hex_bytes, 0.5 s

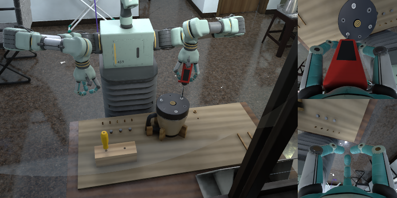R -265 770 939, 0 100 0, -100 0 8, 17, tips 0 -17 132, 14 8 132, -14 8 132. L 191 709 1003, -1 100 -1, -93 -1 -37, 37, tips 0 29 145, 29 -13 146, -13 -13 145. Base. Camera 1046, 2 65 76, 100 -3 0

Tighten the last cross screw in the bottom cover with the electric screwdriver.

800800800800800800E168008008008008008008008008008047FE7D9800800800D998008008007F47E57F480080E7FA800800800
